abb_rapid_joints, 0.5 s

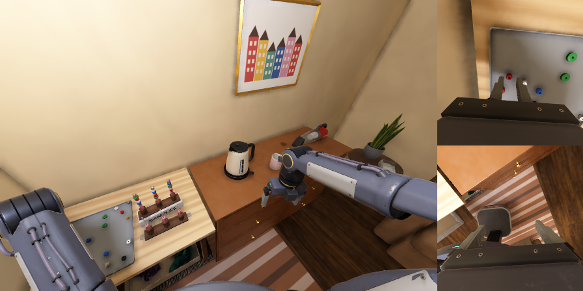R joints 7 4 11 112 -23 67 14, 364 -252 1063, 0 -1 -100, 0 -100 1, 110. L joints 39 51 -36 60 20 58 -43, 370 675 848, 1 0 -100, 41 -91 0, 26. Torso joints 533. Base. Camera 59 -3 1568, 80 -4 -60, -5 -100 0
T_ROB_R: MoveAbsJ [7.2,3.6,11.4,112.1,-22.9,67.3,13.8], vmax, fine, tool0;
T_ROB_R: g_MoveTo 110.0;
T_ROB_L: MoveAbsJ [38.8,50.6,-36.0,59.7,20.4,58.3,-43.1], vmax, fine, tool0;
T_ROB_L: g_MoveTo 26.4;
Set_torso [532.7];
Set_base [0.0,0.0,0.0];

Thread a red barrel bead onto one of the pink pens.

T_ROB_L: MoveAbsJ [39.8,53.3,-35.3,58.7,20.7,56.8,-42.9], vmax, fine, tool0;
Set_base [0.1,-0.1,0.0];
